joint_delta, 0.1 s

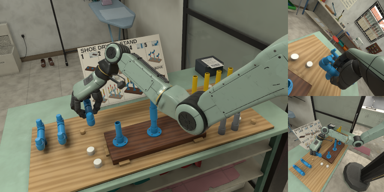R joints -17 34 77 31 -83 -63, 691 301 142, 18 3 -98, 17 98 6, 22, tips 19 35 149, 31 76 150, 8 76 150, -13 50 69. Torso joints 719. Base. Camera -80 436 695, 75 -37 -55, -47 -88 -6

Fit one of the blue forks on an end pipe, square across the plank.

R514466616509415528485t504530489i498483494m499486494r499502499 B500500500
